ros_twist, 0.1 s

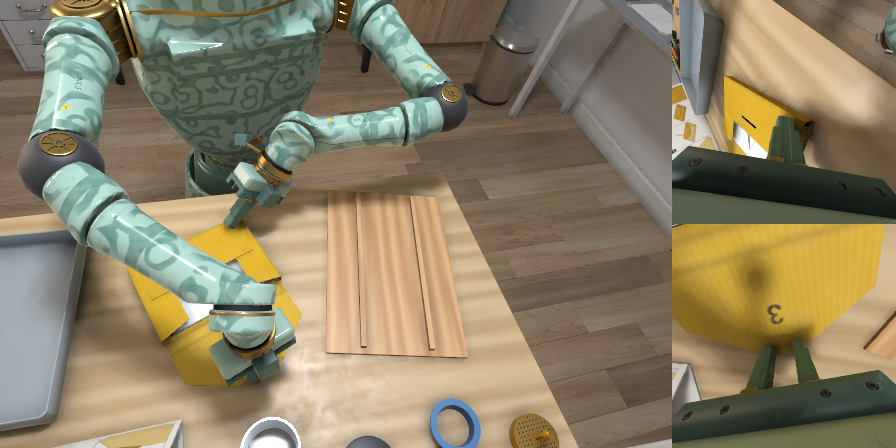R 683 -162 796, 10 3 -99, -17 99 1, 24. L 399 -118 812, 12 -67 -73, -12 72 -68, 0. Base. Camera 877 -203 1479, -48 33 -81, 43 90 11

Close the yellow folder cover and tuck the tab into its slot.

right_twist: {linear: {x: 0.031, y: 0.004, z: 0.048}, angular: {x: -0.05, y: 0.08, z: 0.00}}
right_gripper: {position: 0.024}
left_twist: {linear: {x: 0.000, y: 0.000, z: 0.000}, angular: {x: 0.00, y: 0.00, z: 0.00}}
left_gripper: {position: 0.000}
cmd_vel: {linear: {x: 0.000, y: 0.000}, angular: {z: 0.00}}
